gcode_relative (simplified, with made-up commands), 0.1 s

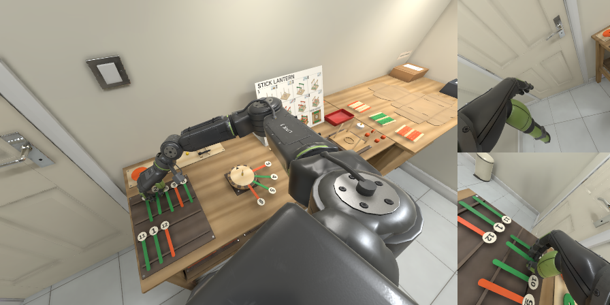R 480 -46 37, 1 5 -100, 23 97 5, 4, tips 16 36 124, 23 56 125, 5 55 124, -10 42 56, -22 41 51. L 325 494 344, 0 0 -100, -100 0 0, 96, tips 15 12 123, 21 -106 124, 4 -106 125, -13 -107 122, -28 -104 102. Base. Head -41 48. Camera 82 -49 606, 50 -44 -74, -66 -75 0

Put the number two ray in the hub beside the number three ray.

T1 G91 G1 X-2.9 Y-13.9 Z14.2 A-0.1 B0.1 C-1.3 S0.0
T2 G91 G1 X-0.3 Y0.0 Z0.1
